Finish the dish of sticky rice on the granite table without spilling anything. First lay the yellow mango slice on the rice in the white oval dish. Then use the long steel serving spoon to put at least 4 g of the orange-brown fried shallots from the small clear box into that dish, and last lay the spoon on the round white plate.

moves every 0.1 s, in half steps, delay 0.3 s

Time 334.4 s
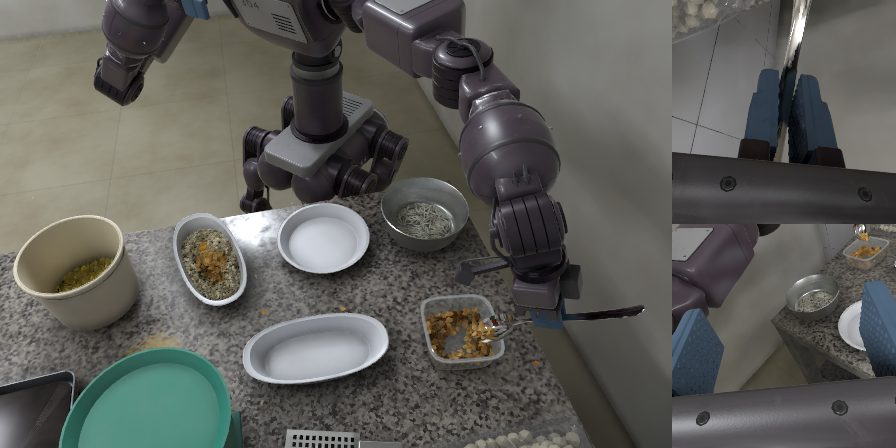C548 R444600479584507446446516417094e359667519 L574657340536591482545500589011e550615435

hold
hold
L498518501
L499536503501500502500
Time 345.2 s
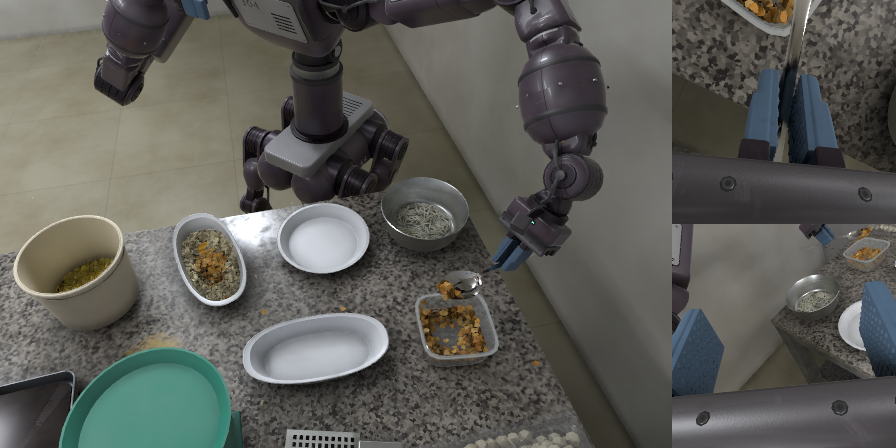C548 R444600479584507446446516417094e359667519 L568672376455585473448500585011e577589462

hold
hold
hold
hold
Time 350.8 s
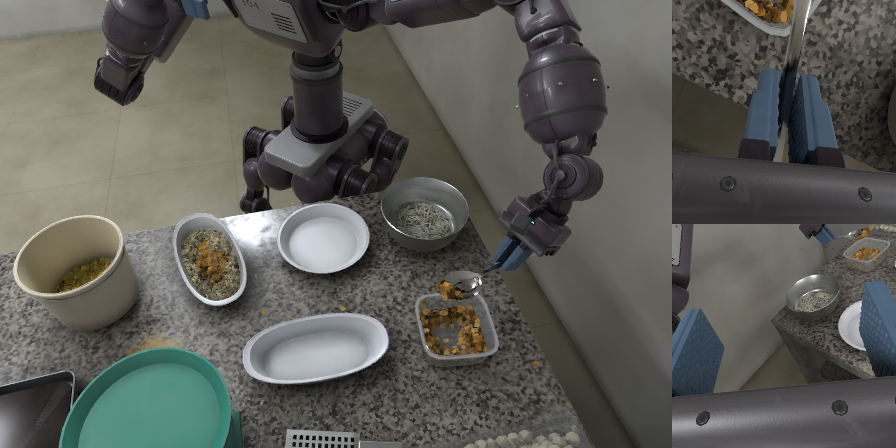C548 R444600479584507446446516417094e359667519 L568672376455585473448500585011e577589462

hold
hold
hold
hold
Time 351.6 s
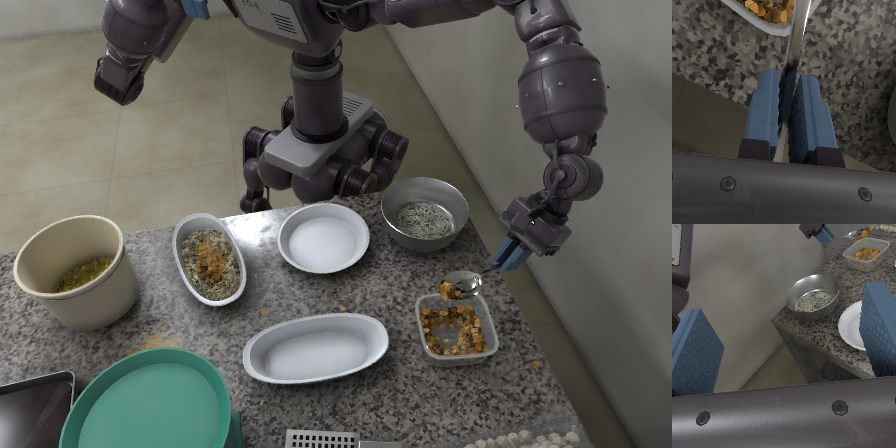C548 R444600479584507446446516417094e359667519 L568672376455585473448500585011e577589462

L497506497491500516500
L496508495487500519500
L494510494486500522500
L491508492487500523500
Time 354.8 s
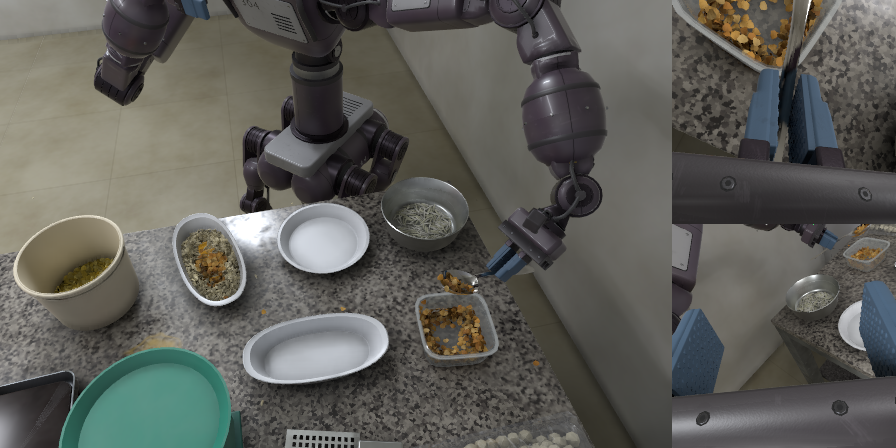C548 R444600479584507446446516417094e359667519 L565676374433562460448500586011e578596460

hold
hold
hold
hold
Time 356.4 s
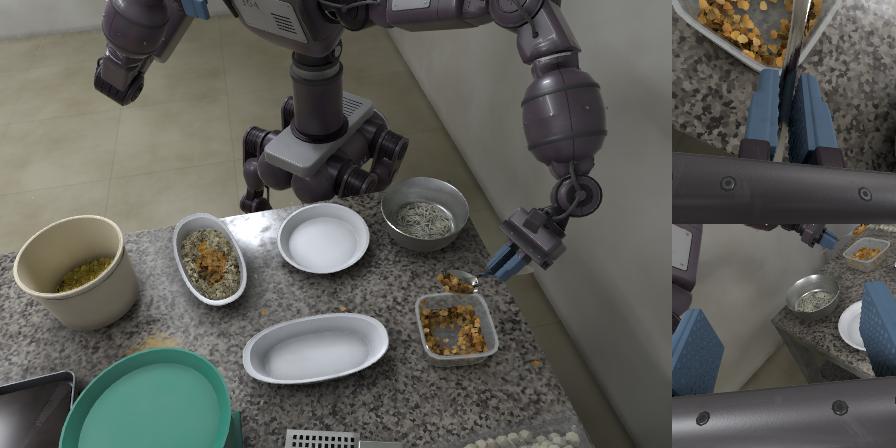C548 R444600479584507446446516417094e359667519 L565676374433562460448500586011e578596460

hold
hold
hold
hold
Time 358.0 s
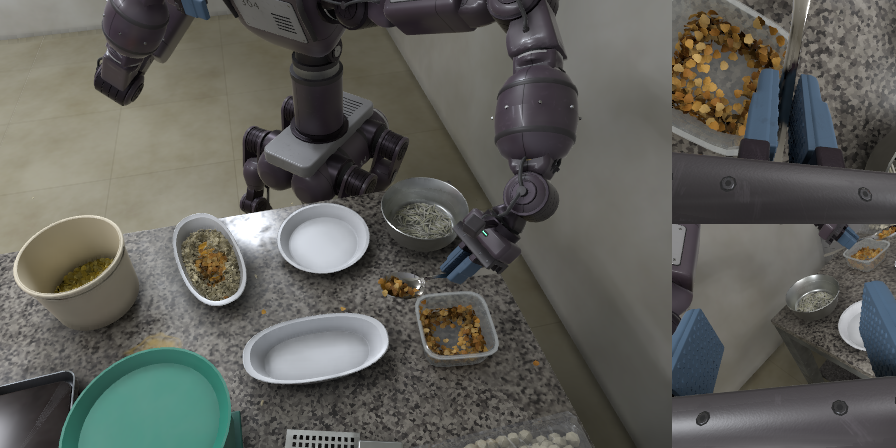C548 R444600479584507446446516417094e359667519 L542672371437572471458500591011e577596459

L402494523505504490500
L403496533505502490500
L404496541504500492500
L407500549504498494500
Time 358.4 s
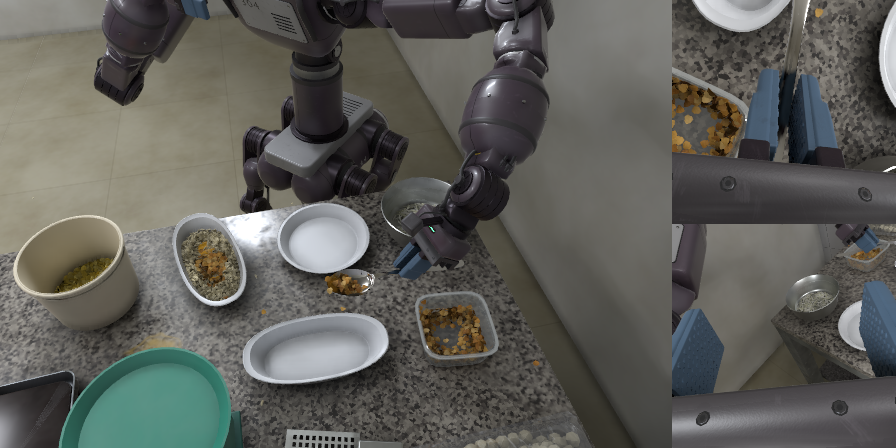C548 R444600479584507446446516417094e359667519 L522670372442578477463500593011e576598457

L409502554502496495500
L409506563502494495500
L410506564502492495500
L412508564504494494500
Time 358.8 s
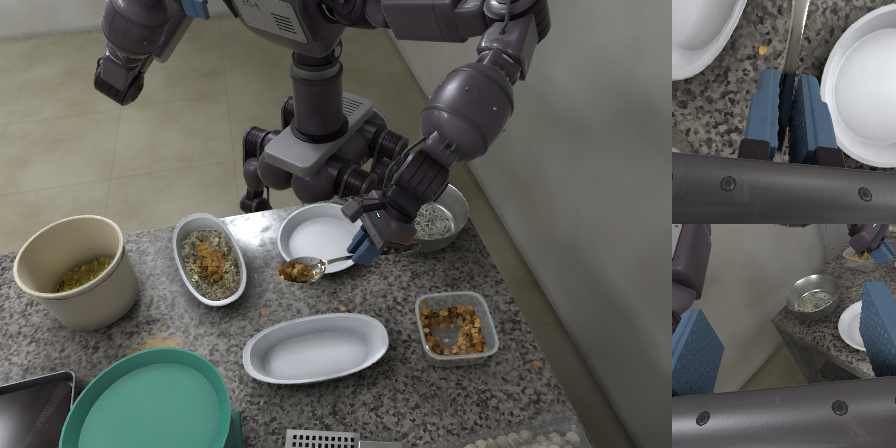C548 R444600479584507446446516417094e359667519 L503670381447582479463500593011e575600455

Re499500498 L413510561504494492500e480528473
L416514558505494490500
L417512554507496489500
L421516548508496487500
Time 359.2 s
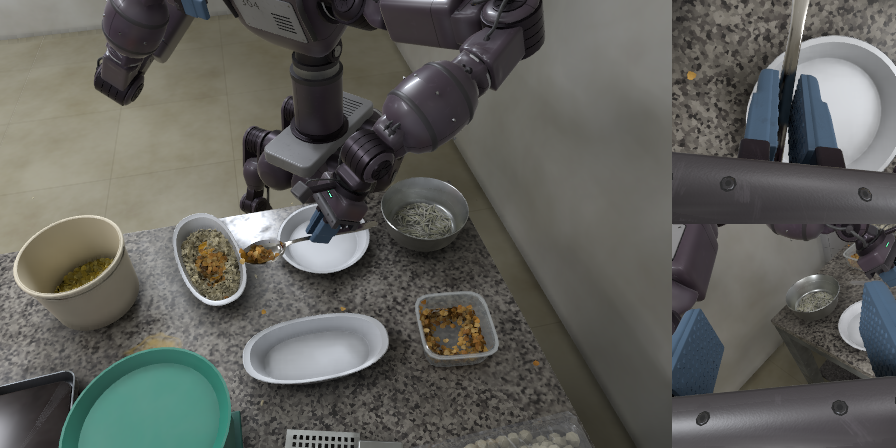C548 R444600479584507446446516417094e359667519 L485672394452585478459500591011e573603453

L426518542507498485500
L435520533507498483500
L448516526507498485500
L462512519507498489500
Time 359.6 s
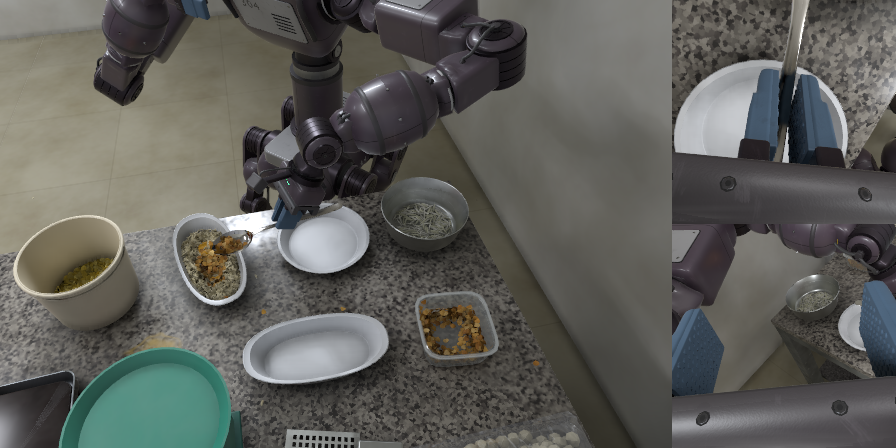C548 R444600479584507446446516417094e359667519 L468675404460590480455500589011e566612445

L475508513504500492500
L485504507
hold
hold
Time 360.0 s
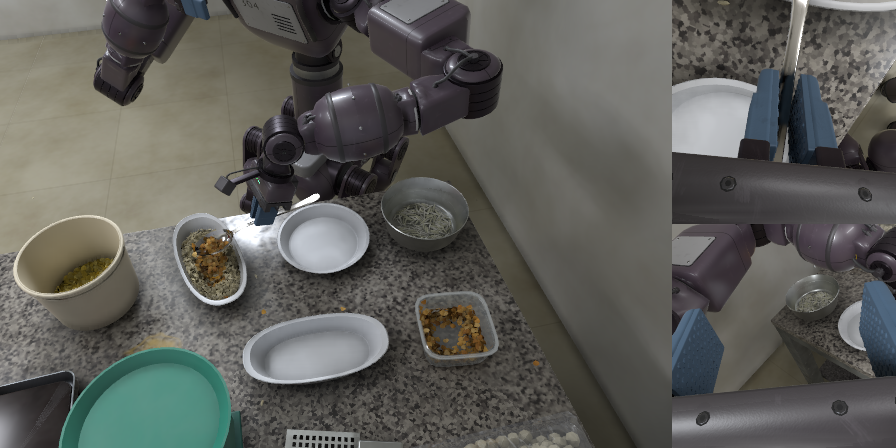C548 R444600479584507446446516417094e359667519 L458678409469594485454500589011e556622438

hold
hold
hold
hold
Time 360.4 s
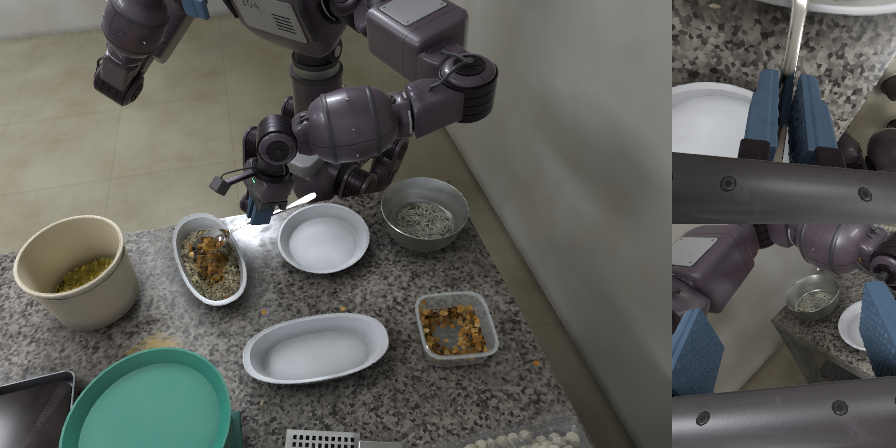C548 R444600479584507446446516417094e359667519 L457678410470594485455500589011e554623436

hold
hold
hold
hold
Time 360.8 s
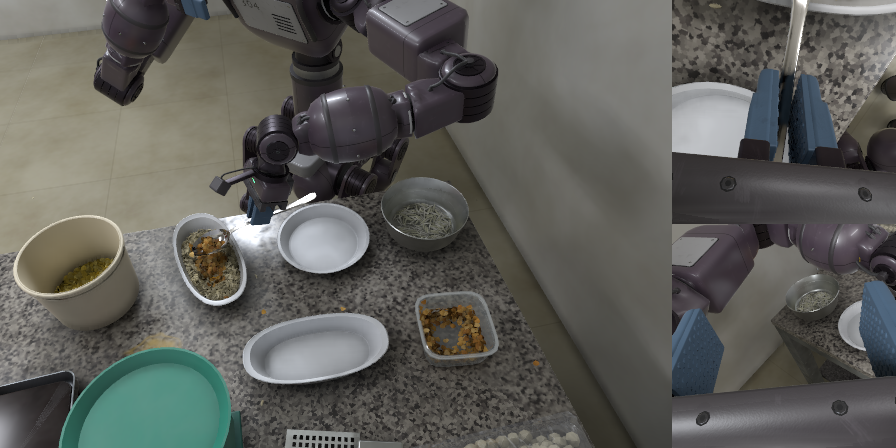C548 R444600479584507446446516417094e359667519 L457678410470594485455500589011e554623437

hold
hold
hold
hold
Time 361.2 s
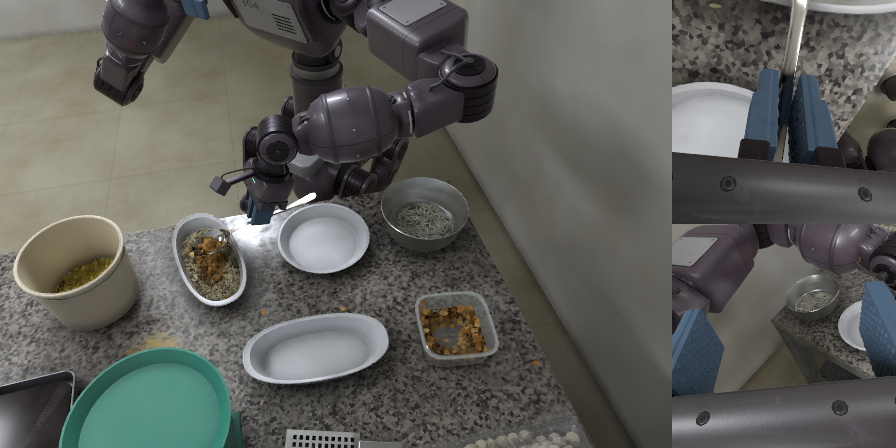C548 R444600479584507446446516417094e359667519 L457678410470594485455500589011e554623437

hold
hold
hold
hold
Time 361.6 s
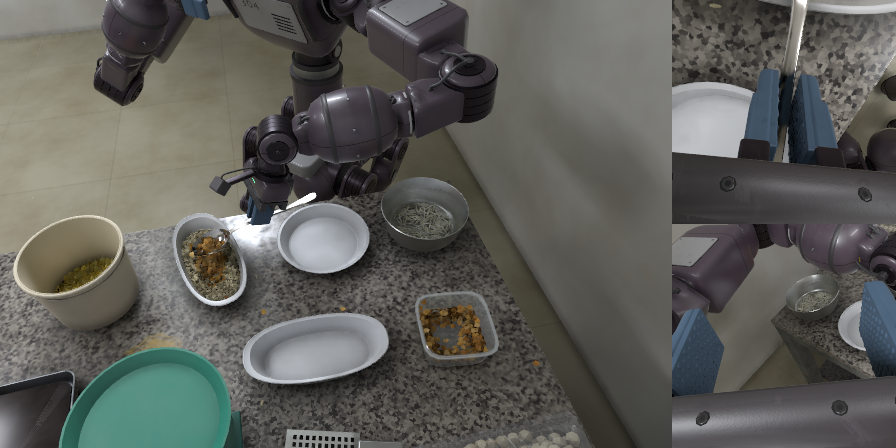C548 R444600479584507446446516417094e359667519 L457678410470594485455500589011e554623437

hold
hold
hold
hold
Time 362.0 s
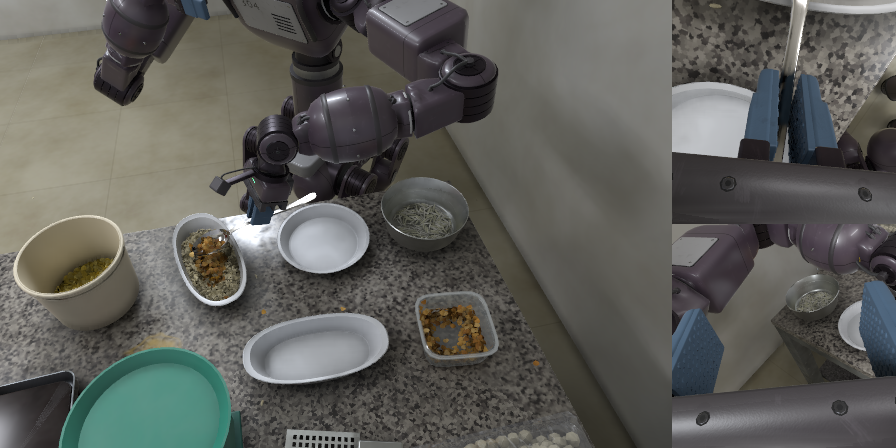C548 R444600479584507446446516417094e359667519 L457678410470594485455500589011e554623437

hold
hold
hold
hold
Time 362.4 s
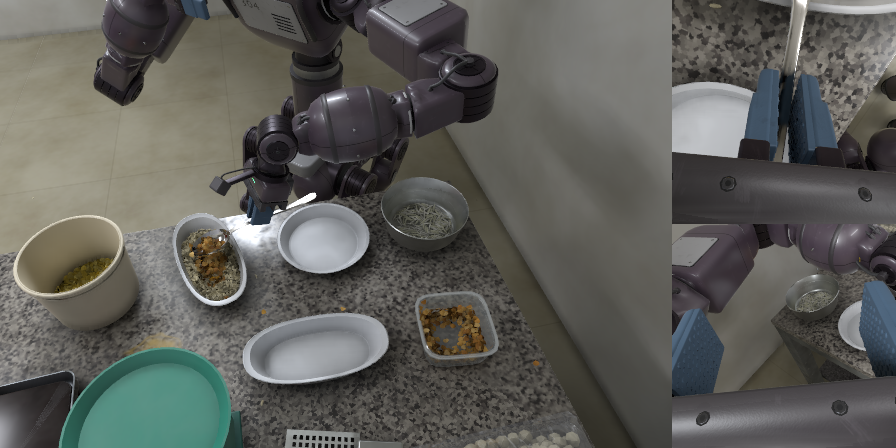C548 R444600479584507446446516417094e359667519 L457678410470594485455500589011e554623437

hold
hold
hold
hold
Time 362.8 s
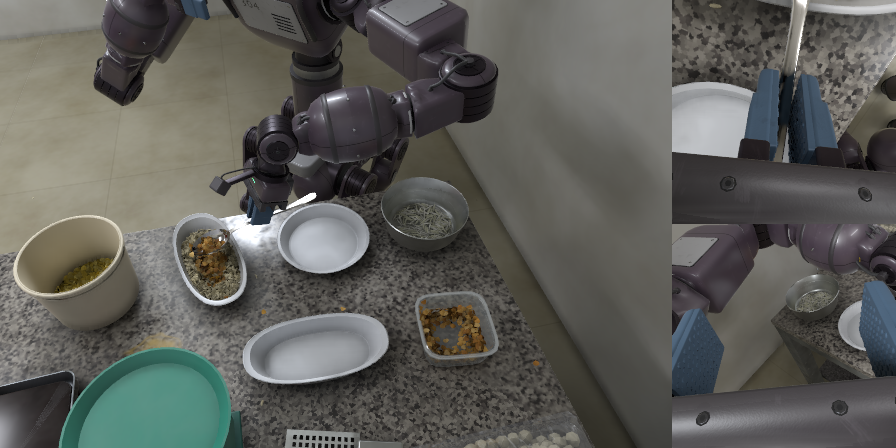C548 R444600479584507446446516417094e359667519 L457678410470594485455500589011e554623437

hold
hold
hold
hold
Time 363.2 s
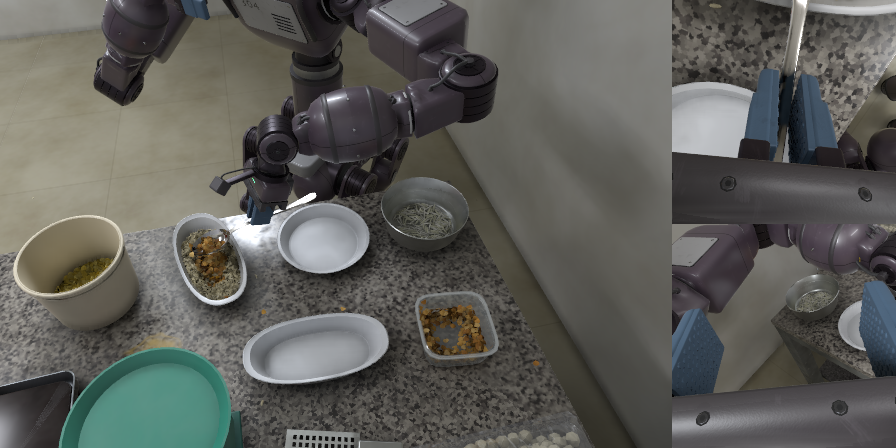C548 R444600479584507446446516417094e359667519 L457678410470594485455500589011e554623437

hold
hold
hold
hold
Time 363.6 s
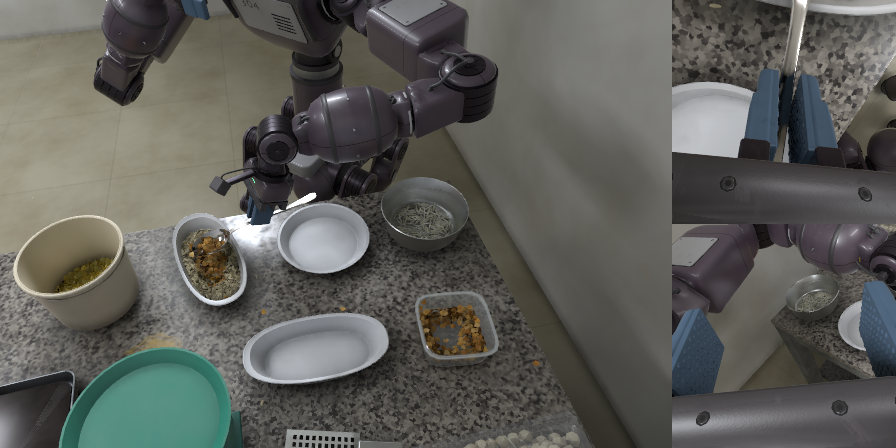C548 R444600479584507446446516417094e359667519 L457678410470594485455500589011e554623437

hold
hold
hold
hold
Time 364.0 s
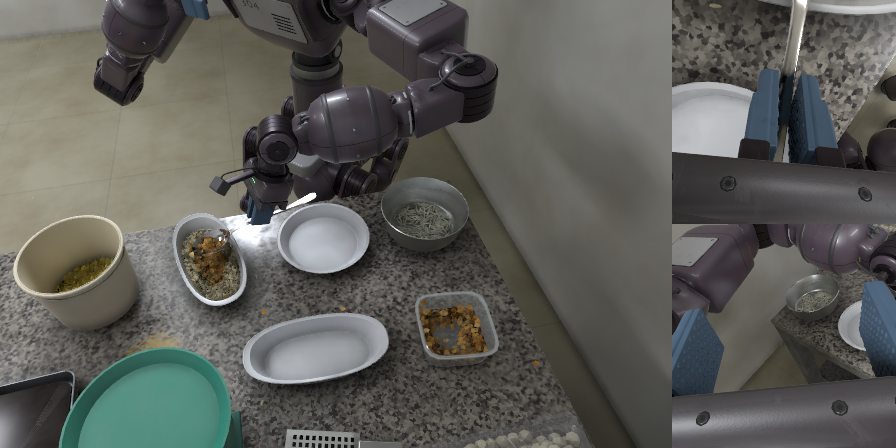C548 R444600479584507446446516417094e359667519 L457678410470594485455500589011e554623437

hold
hold
hold
hold
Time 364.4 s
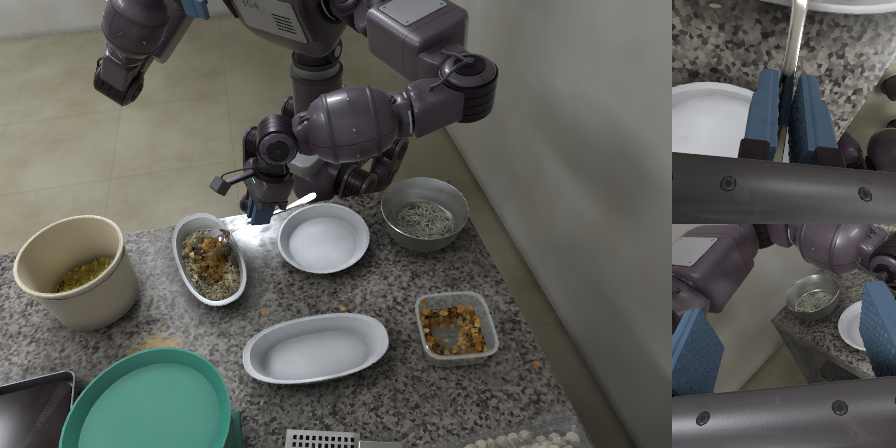C548 R444600479584507446446516417094e359667519 L457678410470594485455500589011e554623437

hold
hold
hold
hold
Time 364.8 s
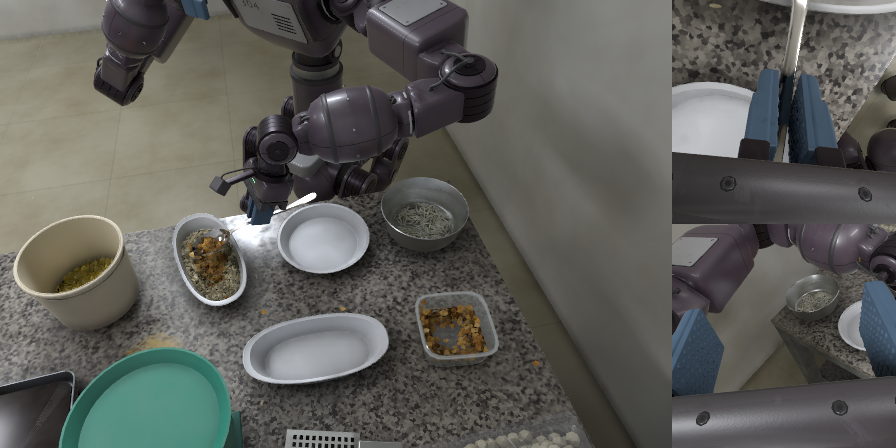C548 R444600479584507446446516417094e359667519 L457678410470594485455500589011e554623437

L501496502511498501500
L500494506521496499500
L501492510534494499500
L501490515542492500500
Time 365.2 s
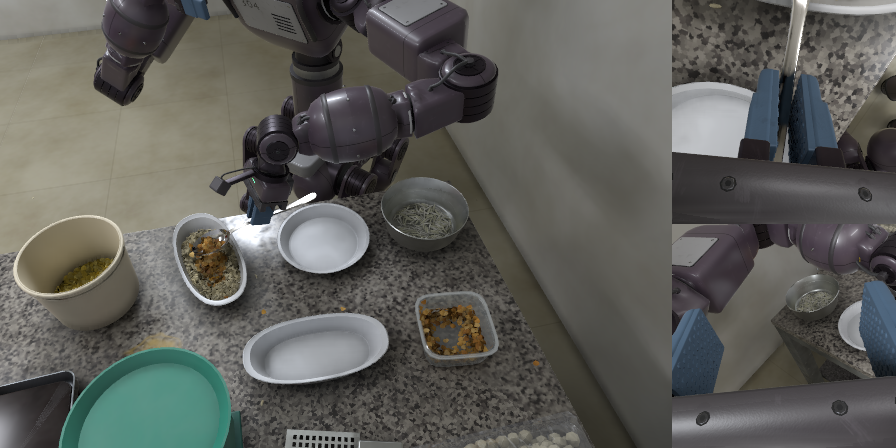C548 R444600479584507446446516417094e359667519 L457678410470594485455500589011e554623437

L500486513549492500500
L498486511551490500500
L495486510551488500500e480510490
L494484508548486498500
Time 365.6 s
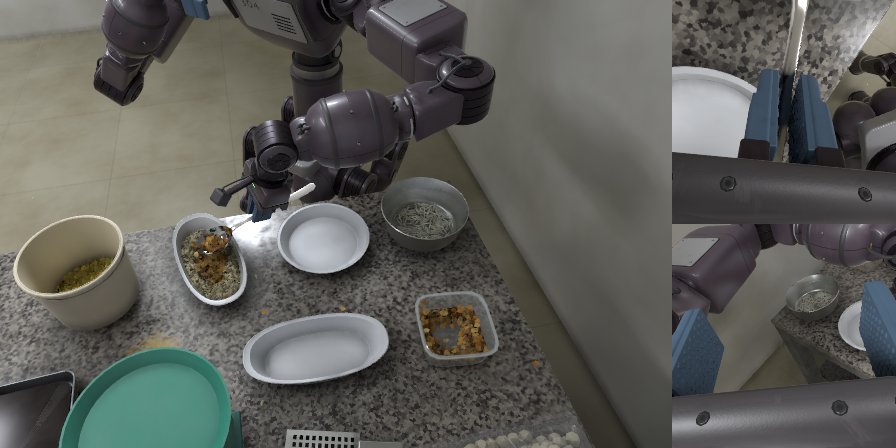C548 R444600479584507446446516417094e359667519 L458676412471595508450478584011e553624436

L492482507546484499500
L491480505546482499500
L490482501546480499500
L489482498547478501500
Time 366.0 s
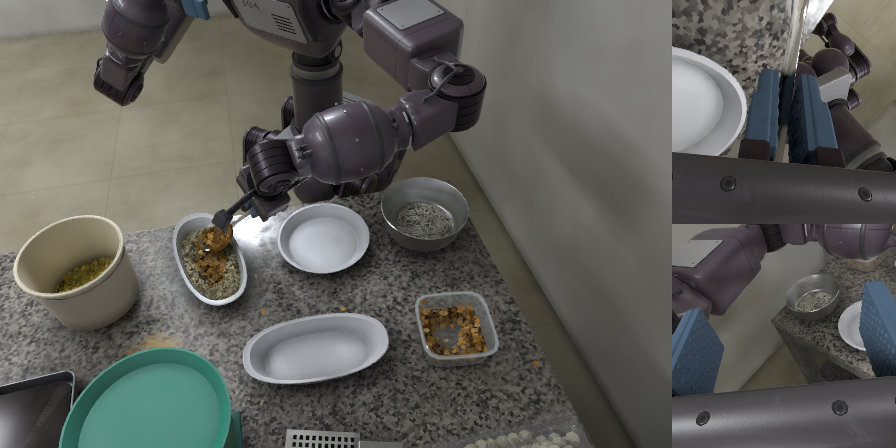C548 R444600479584507446446516417094e359667519 L457673414470587538443452567011e549626434

L487482494547476501500
L489484491546476503500
L490486491542474507500
L495490491542472511500
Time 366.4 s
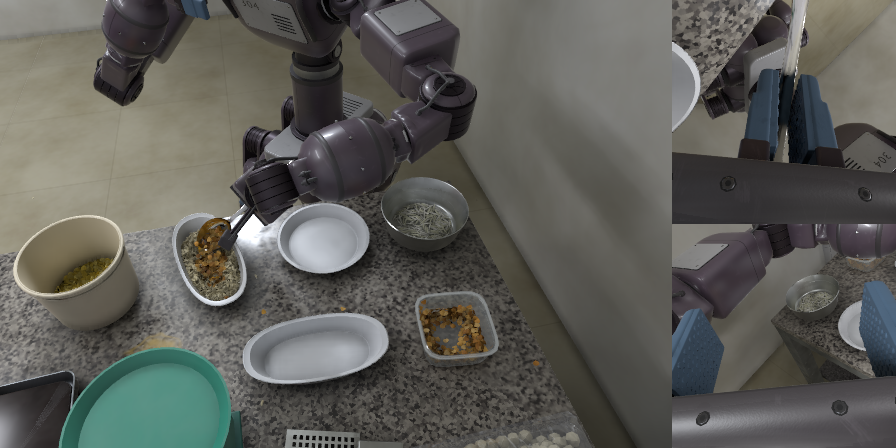C548 R444600479584507446446516417094e359667519 L454670414462571559436434539011e545630433

L497492491539472514500
L499496490537470517500
L500496487536470519500
L503498484536470519500
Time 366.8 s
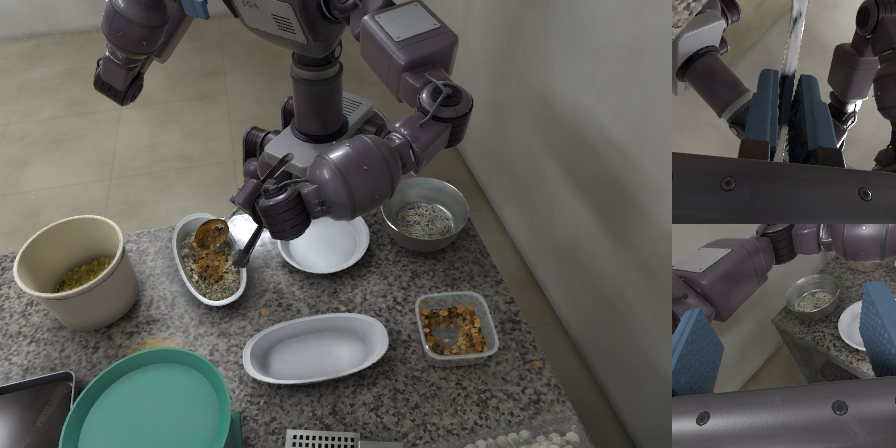C548 R444600479584507446446516417094e359667519 L453667412447549569436424505011e544635433

L507498483536470519500
L509498482536472517500
L510498486528478514500
L505498490518484511500
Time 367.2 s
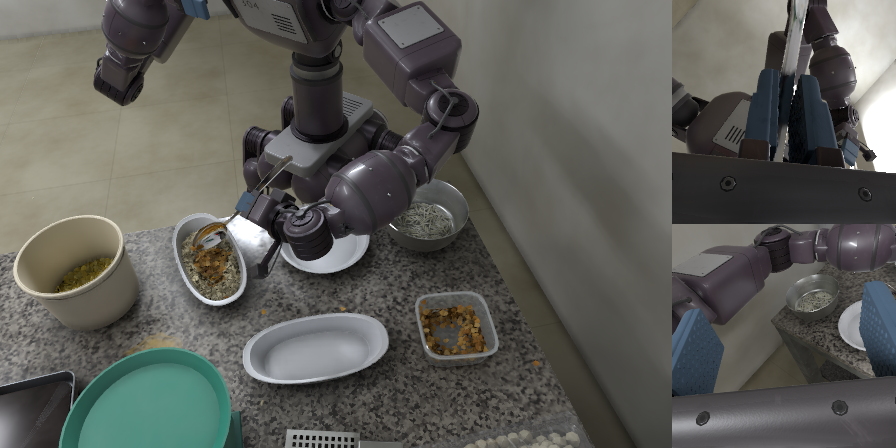C548 R444600479584507446446516417094e359667519 L453666409428523565448419472011e548641436

hold
hold
L500500500500500500500
hold
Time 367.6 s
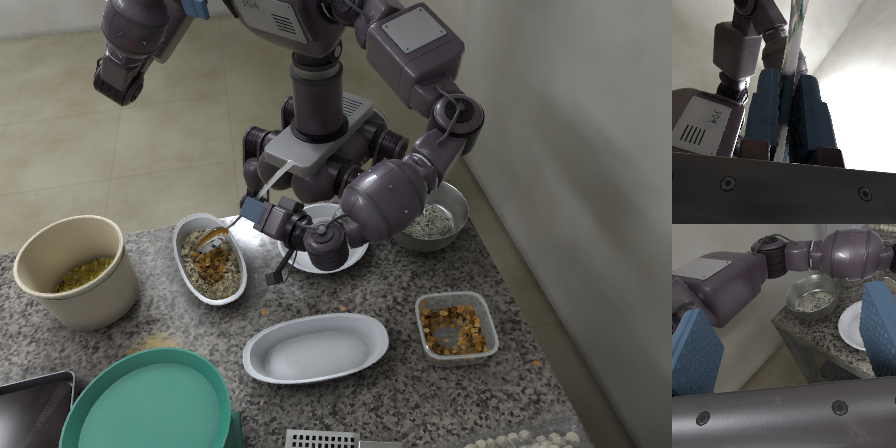C548 R444600479584507446446516417094e359667519 L454666407418505557461422451011e553646440

hold
hold
hold
hold
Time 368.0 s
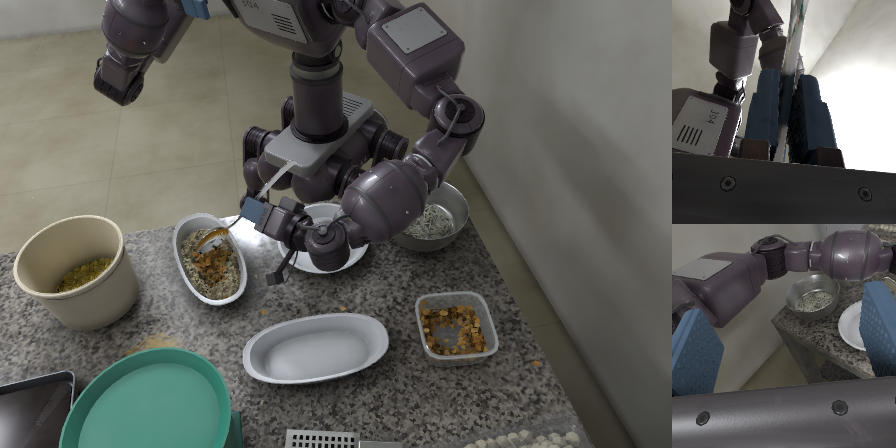C548 R444600479584507446446516417094e359667519 L454666407418505556462422451011e553646440

hold
hold
hold
hold
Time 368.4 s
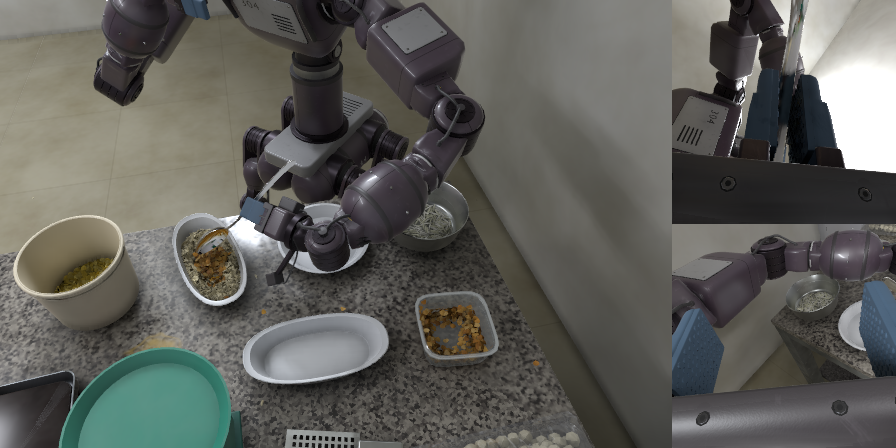C548 R444600479584507446446516417094e359667519 L454666407418505556461422451011e553646440

hold
hold
hold
hold
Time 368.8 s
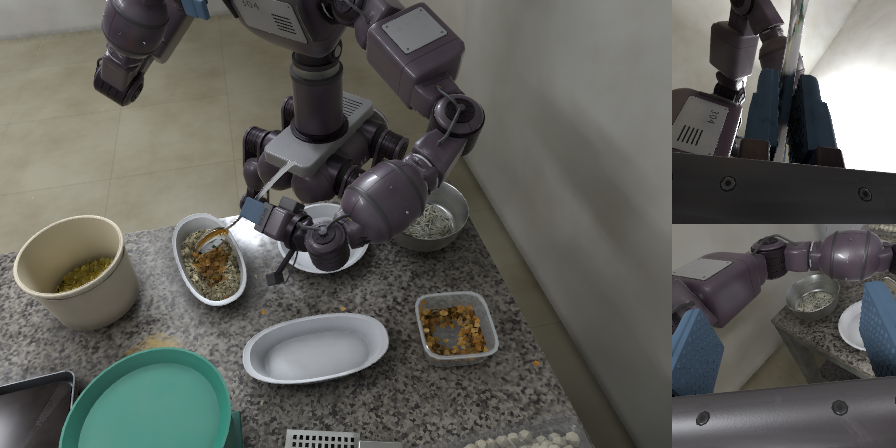C548 R444600479584507446446516417094e359667519 L454666407418505556461422451011e553646440

hold
hold
hold
hold
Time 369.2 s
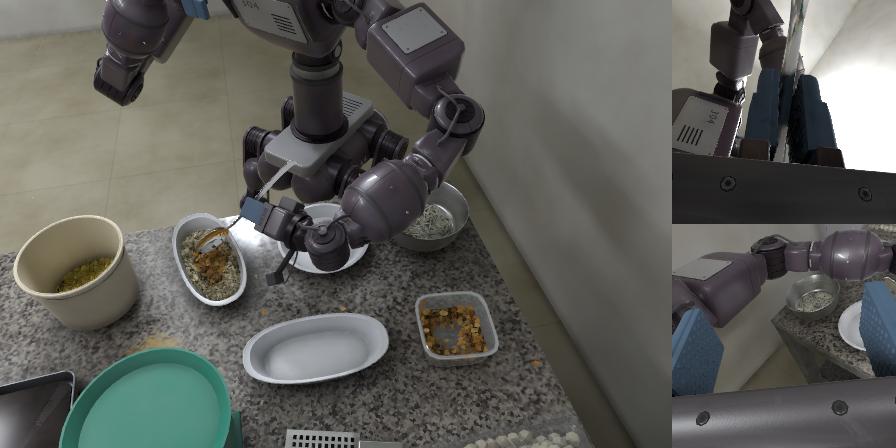C548 R444600479584507446446516417094e359667519 L454666407418505556461422451011e553646440

hold
hold
hold
hold
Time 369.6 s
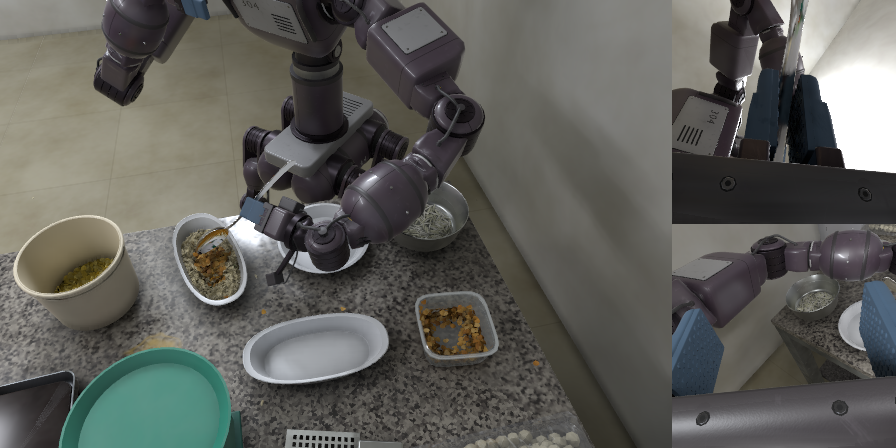C548 R444600479584507446446516417094e359667519 L454666407418505556461422451011e553646440

hold
hold
hold
hold
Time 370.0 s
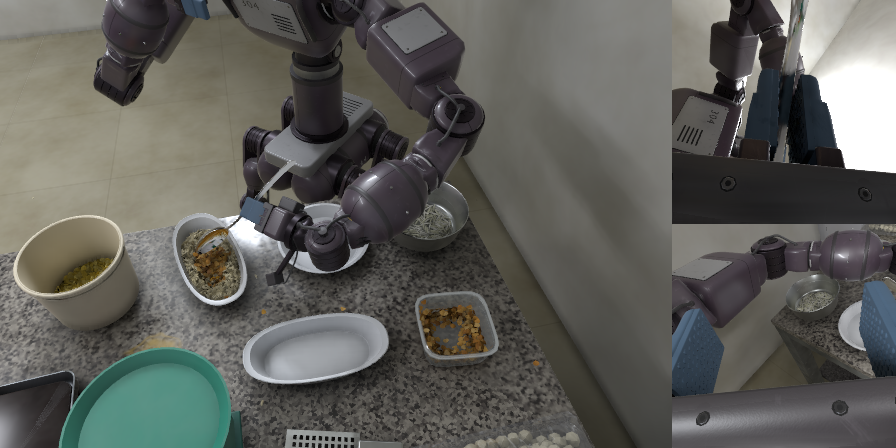C548 R444600479584507446446516417094e359667519 L454666407418505556461422451011e553646440

hold
hold
hold
hold
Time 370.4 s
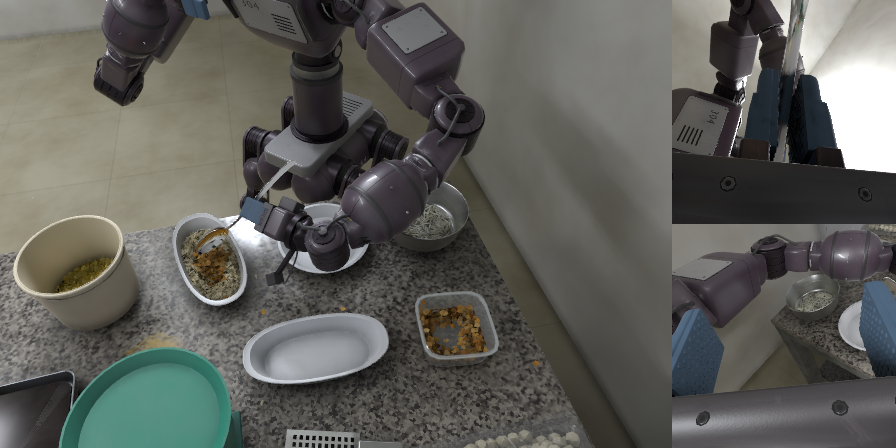C548 R444600479584507446446516417094e359667519 L454666407418505556461422451011e553646440

hold
hold
hold
hold
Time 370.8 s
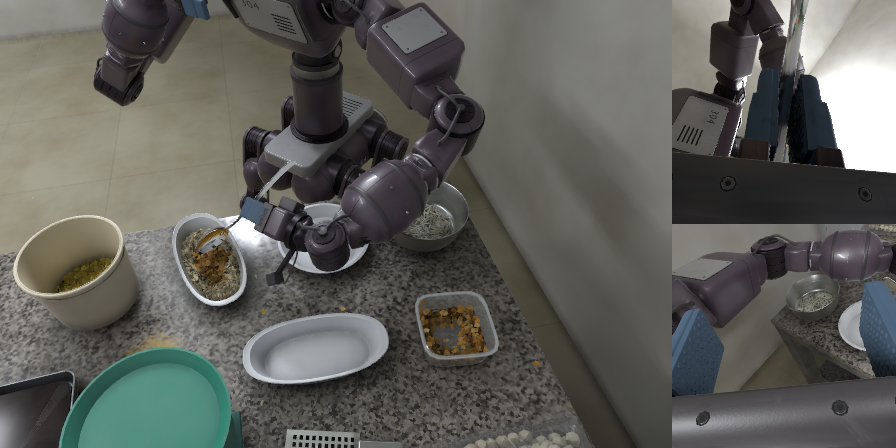C548 R444600479584507446446516417094e359667519 L454666407418505556461422451011e553646440

hold
hold
hold
hold
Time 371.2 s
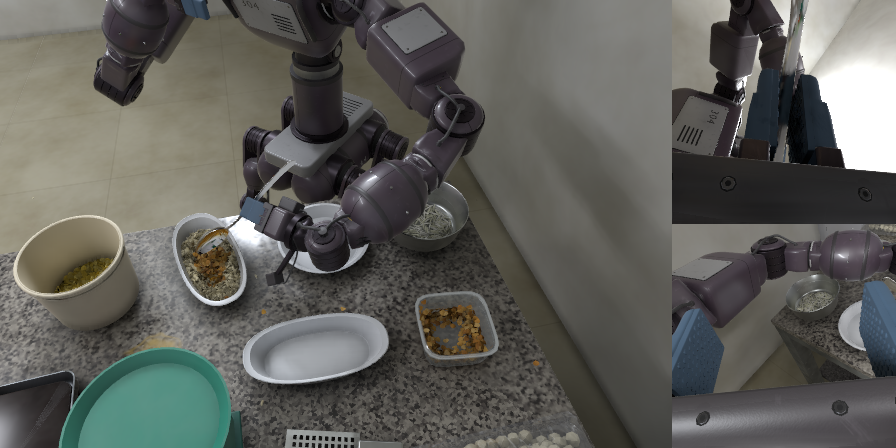C548 R444600479584507446446516417094e359667519 L454666407418505556461422451011e553646440

hold
hold
hold
hold
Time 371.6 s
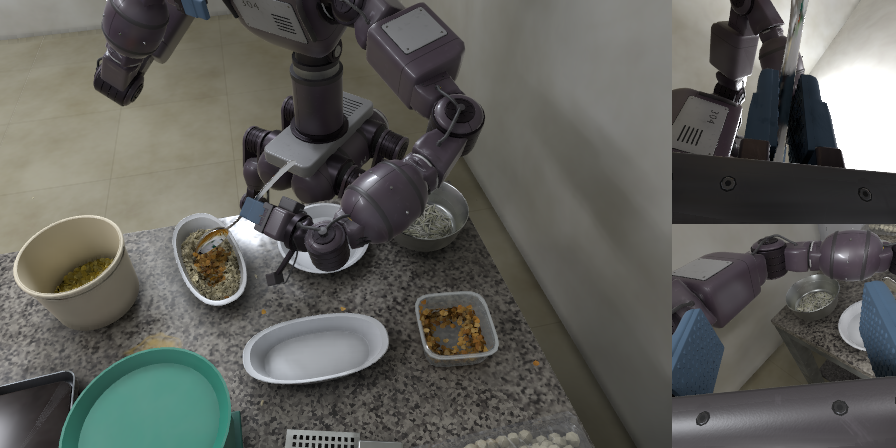C548 R444600479584507446446516417094e359667519 L454666407418505556461422451011e553646440

hold
hold
hold
hold
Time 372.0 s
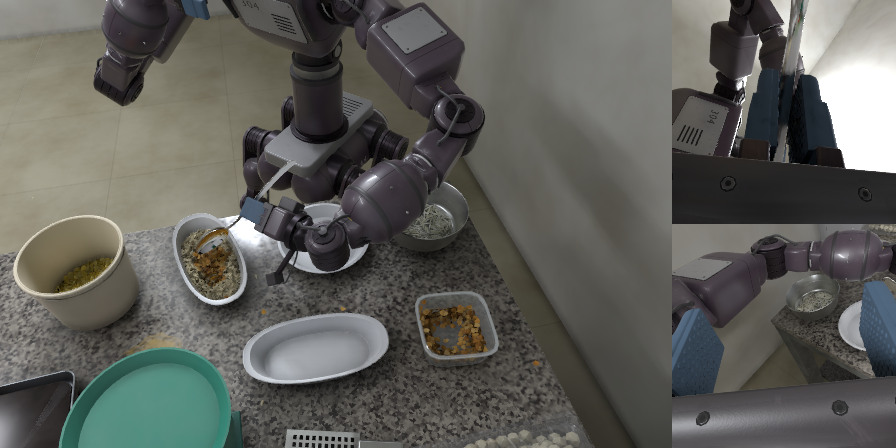C548 R444600479584507446446516417094e359667519 L454666407418505556461422451011e553646440

hold
hold
hold
hold
